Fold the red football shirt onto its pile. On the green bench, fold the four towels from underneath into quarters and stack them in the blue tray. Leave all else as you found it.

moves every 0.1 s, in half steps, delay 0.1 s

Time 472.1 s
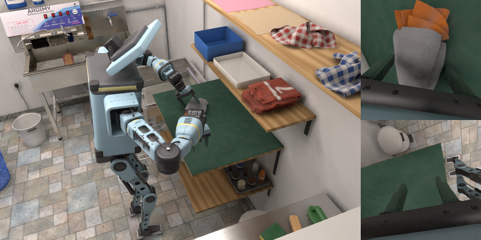C539 R510771522508600503404508473061e476712450 L504791640548585477424553536108e425734708

hold
hold
L504502499
L507502496
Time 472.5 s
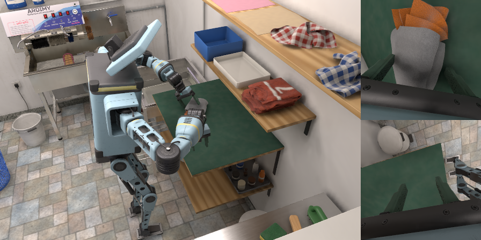C539 R510771522508600503404508473061e476712450 L504792640548585477424553536108e425735708

L515502493
L522502489
L524502488
L524502490
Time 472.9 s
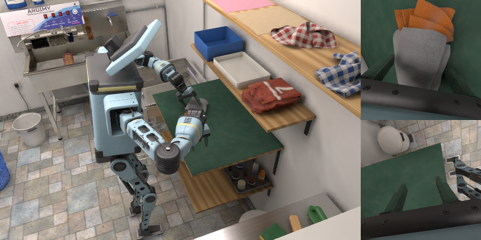C539 R510771522508600503404508473061e476712450 L507793639547585477423552536108e428735707

L524500490499500496500
L523500491497500495500
L520500489496500493500
L518498490
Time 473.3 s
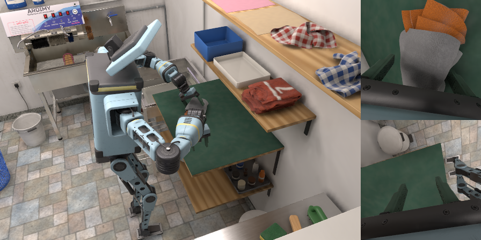C539 R510771522508600503404508473061e476712450 L511792637549584477424554536108e431736705

L515500493
hold
hold
hold
hold
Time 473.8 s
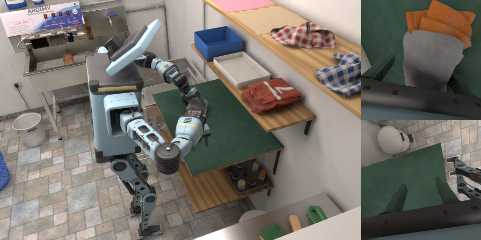C539 R510771522508600503404508473061e476712450 L513792636550583476425555536108e433736703

hold
L495494503497500495500
L487488507496500491500
L476484512496500491500
L466484514496500491500
